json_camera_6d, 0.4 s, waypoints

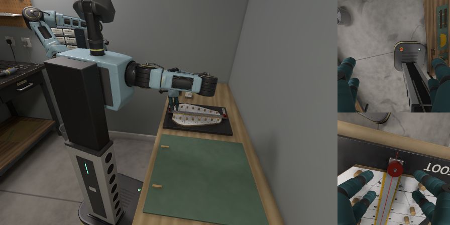R 32 -43 1191, 3 84 54, -11 -54 84, 60, tips 19 -38 131, 19 38 131, -19 38 131, -19 -38 131. L -444 -331 1200, -5 84 53, 94 23 -27, 112, tips 19 66 131, 19 -66 131, -19 -66 131, -19 66 131. Base. Camera 678, 5 -84 -54
{"right": {"position": [0.032, -0.043, 1.191], "rotation": [-0.993, 0.086, -0.076, -0.110, -0.536, 0.837], "gripper": 0.060, "thumb": [0.019, -0.038, 0.131], "index": [0.019, 0.038, 0.131], "middle": [-0.019, 0.038, 0.131], "ring": [-0.019, -0.038, 0.131]}, "left": {"position": [-0.444, -0.331, 1.200], "rotation": [0.351, -0.487, 0.800, 0.935, 0.227, -0.272], "gripper": 0.112, "thumb": [0.019, 0.066, 0.131], "index": [0.019, -0.066, 0.131], "middle": [-0.019, -0.066, 0.131], "ring": [-0.019, 0.066, 0.131]}, "base": [0.000, 0.000, 0.000]}

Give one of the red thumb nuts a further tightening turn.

{"right": {"position": [0.031, -0.037, 1.197], "rotation": [-0.994, 0.083, -0.072, -0.106, -0.536, 0.837], "gripper": 0.047, "thumb": [0.019, -0.029, 0.131], "index": [0.019, 0.029, 0.131], "middle": [-0.019, 0.029, 0.131], "ring": [-0.019, -0.029, 0.131]}, "left": {"position": [-0.444, -0.331, 1.200], "rotation": [0.351, -0.487, 0.800, 0.935, 0.226, -0.272], "gripper": 0.112, "thumb": [0.019, 0.066, 0.131], "index": [0.019, -0.066, 0.131], "middle": [-0.019, -0.066, 0.131], "ring": [-0.019, 0.066, 0.131]}, "base": [0.000, 0.000, 0.001]}
